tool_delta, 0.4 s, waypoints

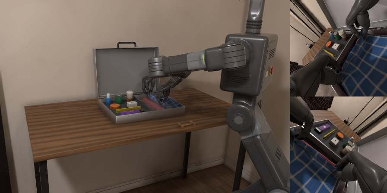R 41 485 1609, 0 100 0, -86 0 -51, 0, tips 14 38 125, 24 49 125, 7 53 126, -10 43 56, -22 42 51. L 121 486 1447, 0 100 0, 100 0 -3, 0, tips 15 -40 125, 23 -54 125, 7 -53 125, -10 -43 56, -22 -42 51. Base. Camera 560, 1 30 95, 100 -4 0

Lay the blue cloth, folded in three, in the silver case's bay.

R498522518500500500501t502521492i497491496m499490495r499500500l500500500 L490482517500500500500t502483494i499506498m499509496r500500500l501501501 B500500500
